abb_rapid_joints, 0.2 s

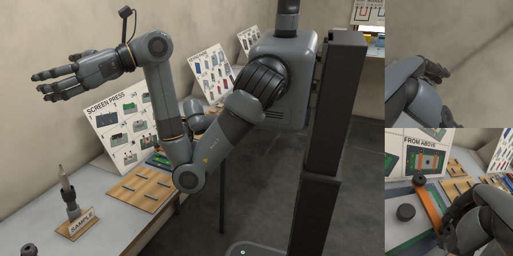R joints 0 7 -46 107 -32 -113 102, 414 -120 865, 0 0 -100, 41 -91 0, 19, tips 17 29 123, 25 64 124, 6 64 124, -14 43 56. L joints 25 19 14 140 -23 -98 108, 484 432 1346, 98 6 -17, 9 -98 16, 96, tips 17 13 122, 29 -106 123, 6 -107 125, -18 -107 121. Torso joints 731. Base. Camera -34 919 1545, 34 -81 -48, -93 -37 -3
T_ROB_R: MoveAbsJ [-0.2,7.3,-45.6,106.8,-32.2,-112.6,101.6], vmax, fine, tool0;
T_ROB_R: g_MoveTo 18.6;
T_ROB_R: Set_thumb [16.9,28.8,123.2];
T_ROB_R: Set_index [25.1,64.1,124.4];
T_ROB_R: Set_middle [5.6,63.7,123.8];
T_ROB_R: Set_ring [-13.6,42.8,56.2];
T_ROB_L: MoveAbsJ [25.0,18.9,14.4,140.2,-22.8,-98.4,107.6], vmax, fine, tool0;
T_ROB_L: g_MoveTo 96.0;
T_ROB_L: Set_thumb [16.9,12.6,122.0];
T_ROB_L: Set_index [29.1,-106.0,123.5];
T_ROB_L: Set_middle [5.6,-106.9,124.6];
T_ROB_L: Set_ring [-18.0,-107.0,121.0];
Set_torso [731.2];
Set_base [0.0,0.0,0.0];

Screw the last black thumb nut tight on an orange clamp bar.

T_ROB_R: MoveAbsJ [-0.9,10.3,-46.9,109.4,-31.2,-109.6,97.7], vmax, fine, tool0;
T_ROB_R: g_MoveTo 20.3;
T_ROB_R: Set_thumb [16.5,27.8,123.2];
T_ROB_R: Set_index [25.1,65.7,124.4];
T_ROB_R: Set_middle [5.6,65.3,123.8];
T_ROB_R: Set_ring [-13.4,42.2,56.6];
T_ROB_L: MoveAbsJ [25.0,18.9,14.4,140.2,-22.9,-98.4,107.6], vmax, fine, tool0;
